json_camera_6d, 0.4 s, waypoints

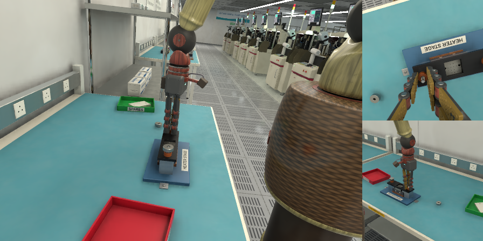R -30 21 781, -12 92 38, -23 35 -91, 19. Camera 1257, 11 -92 -38
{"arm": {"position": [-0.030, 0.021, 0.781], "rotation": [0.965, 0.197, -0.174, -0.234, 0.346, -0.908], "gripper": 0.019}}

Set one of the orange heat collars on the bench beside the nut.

{"arm": {"position": [-0.030, 0.016, 0.778], "rotation": [0.965, 0.196, -0.174, -0.234, 0.347, -0.908], "gripper": 0.014}}
